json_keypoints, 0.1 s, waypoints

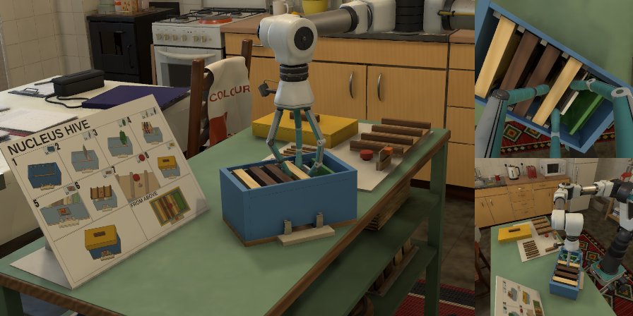R 582 53 118, 1 2 -100, -67 -74 -2, 45, tips 0 -15 202, 30 21 200, -29 20 200. Base. Camera 31 1272 631, 47 -82 -34, -88 -48 -5
{"arm": {"points": [581.3, 51.0, 238.5, 604.0, 77.1, 119.0, 560.1, 28.6, 118.0], "thumb": [0.0, -15.4, 201.8], "index": [29.6, 21.0, 199.8], "middle": [-29.2, 20.3, 199.8]}, "base": [0.0, 0.0, 0.000]}

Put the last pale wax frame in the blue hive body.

{"arm": {"points": [582.5, 52.5, 237.9, 609.0, 82.7, 118.5, 557.5, 25.9, 117.4], "thumb": [0.0, -19.6, 201.1], "index": [35.9, 22.7, 199.8], "middle": [-36.9, 22.8, 199.8]}, "base": [0.2, 0.2, 0.000]}
